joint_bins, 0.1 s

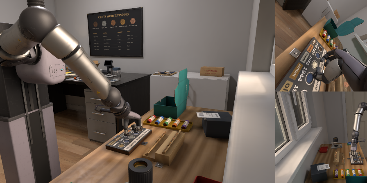R joints 110 24 31 101 -21 -1 -65, 482 -20 788, 10 -3 -99, 35 94 1, 10, tips 14 24 90, 15 55 92, 5 37 62, -9 34 55. Torso joints 749. Base. Camera 750 -662 1130, -35 91 -23, 94 35 -2

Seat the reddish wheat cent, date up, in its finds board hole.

130 129 128 124 122 131 123 32 128 128 128 128 128 128 128 128 128 128 128 128 128 128 128 128
